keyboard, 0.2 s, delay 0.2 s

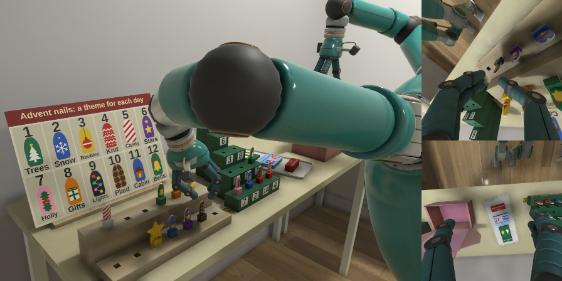R 372 153 1024, 0 100 0, -70 0 -71, 126, tips 0 -75 146, 12 74 147, -12 74 147. L -8 351 667, 29 91 30, -96 29 6, 22, tips 0 20 146, 12 -19 147, -12 -19 146. Base. Camera 449, 1 32 95, 100 -4 0

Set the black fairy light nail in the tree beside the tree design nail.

L> f12 w1 x10 thumb 0 -1 0 index 0 1 0 middle 0 1 0
